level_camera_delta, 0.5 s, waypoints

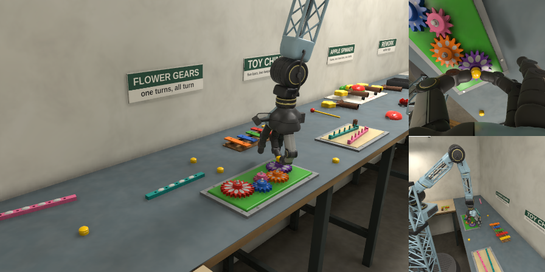R 239 433 999, -1 100 3, -20 -4 98, 15, tips 0 -22 157, 30 94 176, 0 16 160, -30 93 177. Base. Camera 478, 0 33 94, 100 0 0

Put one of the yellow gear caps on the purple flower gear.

R501502499500500500504t500498499i500500500m500502500r500499500
